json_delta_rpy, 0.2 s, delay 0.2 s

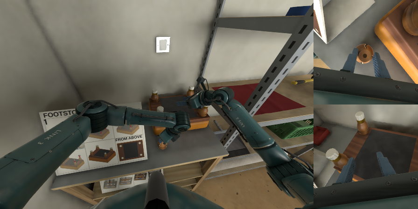R 577 -138 213, 59 57 -57, 70 -72 0, 52. L 438 -34 72, 26 28 -92, 73 -68 0, 36. Base. Head 0 39. Camera 115 0 564, 78 0 -63, 0 -100 0

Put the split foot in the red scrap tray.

{"right": {"position": {"x": 0.0, "y": 0.0, "z": 2.0}}, "left": {"position": {"x": 0.0, "y": 0.1, "z": 1.9}, "grip": 0.15}}
